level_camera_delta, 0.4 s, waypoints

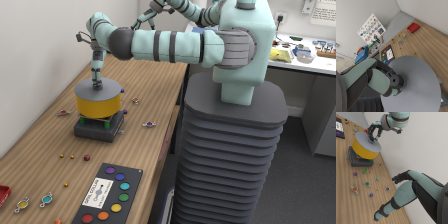R -67 520 1351, 0 100 0, -94 0 -34, 81, tips 13 -10 103, 18 89 104, 3 90 105. L -223 592 1041, -1 99 12, -13 -12 98, 28, tips 12 -19 104, 18 -59 106, 3 -59 105. Base. Camera 822, 4 57 82, 100 -7 0

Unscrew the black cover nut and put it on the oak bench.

R500500499500500500500t500500500i500500500m500500500 L501500500500536500494t500497499i500506499m500502500 B500500500
